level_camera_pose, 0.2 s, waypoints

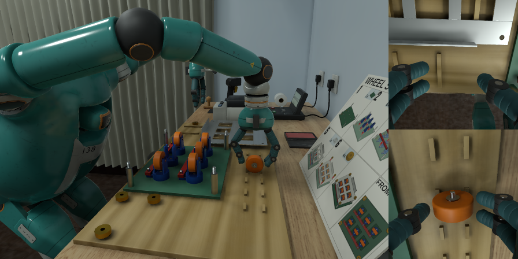R 155 282 637, 0 100 0, 98 0 -22, 51, tips 0 -35 145, 12 33 147, -12 34 146. L 8 176 963, 1 100 -1, -24 -1 -97, 53, tips 0 36 146, 12 -35 147, -12 -35 147. Base. Camera 1083, -1 29 96, 100 4 0
R539571409500600500598500478051t500500500i500500500m500500500 L502544491501600499476499403053t500500500i500500500m500500500 B500500500

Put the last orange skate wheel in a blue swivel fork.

R539573409500600500598500478043t500505500i500495500m500495500 L502544491501600499476499403054t500499500
